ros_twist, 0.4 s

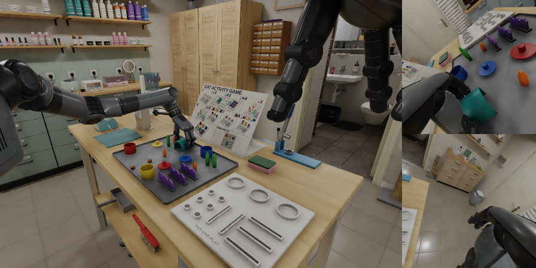R 649 -168 1264, 0 -1 -100, 100 0 0, 96, tips 17 -13 122, 29 106 123, 6 107 125, -18 107 121. L 520 589 892, 0 1 -100, -71 70 1, 46, tips 16 -17 123, 26 -79 125, 6 -79 124, -13 -40 63. Camera 493 -353 1319, 11 92 -38, 99 -12 -1

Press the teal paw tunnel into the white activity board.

right_twist: {linear: {x: 0.000, y: 0.000, z: 0.000}, angular: {x: 0.00, y: 0.00, z: 0.00}}
right_gripper: {position: 0.096}
right_thumb: {thumb_x: 0.000, thumb_y: 0.000, thumb_z: 0.000}
right_index: {index_x: 0.000, index_y: 0.000, index_z: 0.000}
right_middle: {middle_x: 0.000, middle_y: 0.000, middle_z: 0.000}
right_ring: {ring_x: 0.000, ring_y: 0.000, ring_z: 0.000}
left_twist: {linear: {x: 0.012, y: -0.059, z: 0.099}, angular: {x: 0.00, y: 0.01, z: -0.03}}
left_gripper: {position: 0.031}
left_thumb: {thumb_x: -0.001, thumb_y: 0.011, thumb_z: 0.008}
left_index: {index_x: 0.000, index_y: -0.002, index_z: 0.002}
left_middle: {middle_x: 0.000, middle_y: -0.002, middle_z: 0.002}
left_ring: {ring_x: 0.000, ring_y: 0.000, ring_z: -0.007}
